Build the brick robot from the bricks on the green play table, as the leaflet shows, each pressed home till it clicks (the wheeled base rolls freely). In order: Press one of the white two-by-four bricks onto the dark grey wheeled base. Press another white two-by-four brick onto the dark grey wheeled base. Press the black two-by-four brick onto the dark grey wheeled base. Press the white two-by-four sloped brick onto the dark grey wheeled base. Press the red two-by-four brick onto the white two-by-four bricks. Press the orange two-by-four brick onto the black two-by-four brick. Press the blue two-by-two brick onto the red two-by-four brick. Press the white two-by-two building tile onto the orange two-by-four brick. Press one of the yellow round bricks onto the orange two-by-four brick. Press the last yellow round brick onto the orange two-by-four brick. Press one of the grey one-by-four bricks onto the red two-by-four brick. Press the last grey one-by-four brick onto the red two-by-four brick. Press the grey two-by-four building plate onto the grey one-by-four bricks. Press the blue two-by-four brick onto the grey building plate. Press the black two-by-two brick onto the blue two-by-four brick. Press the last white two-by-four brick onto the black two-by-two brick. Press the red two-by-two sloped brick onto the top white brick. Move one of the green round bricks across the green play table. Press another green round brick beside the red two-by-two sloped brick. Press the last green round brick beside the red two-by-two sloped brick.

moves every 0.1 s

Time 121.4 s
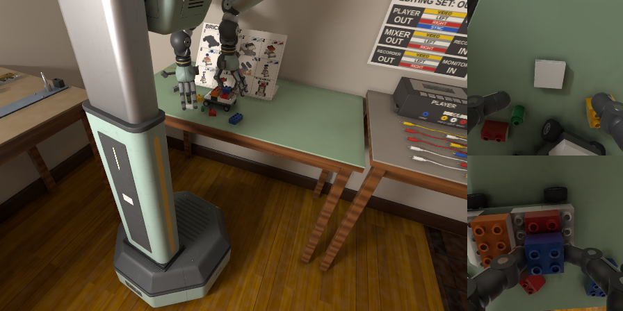C539 R505619510502600500594498465025t500478644i523578645m500520646r477578645e560505488 L465629502509600501483500599068t500550645i523398630m500465637r477398629e421530559

Lt500491495m500504493
Lt500491492m500503495
Lt500491489m500501498
Lt500491487
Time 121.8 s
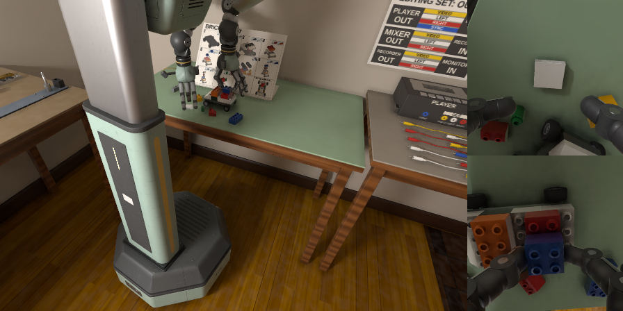C539 R505619510502600500594498465025t500478644i523578645m500520646r477578645e560505488 L465629503509600501483500599051t500538637i523398630m500469631r477398629e421530559

R501507498 Lt500491493m500502499
Lt500494501i500502501m500510497r500503503
Lt500503502i500500499m500501500r500500499
Lt500501498i500499499
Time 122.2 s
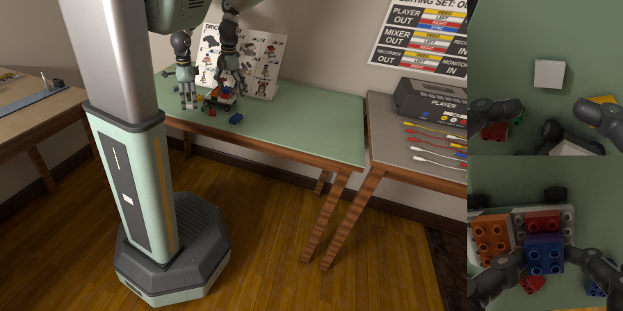C539 R505619510502600500594498465025t500478644i523578645m500520646r477578645e560505488 L465629502509600501483500599041t500533633i523399630m500474630r477399631e421530559

Lt500501497m500495501
L500500500t500498497
Lr500498498
L499501500
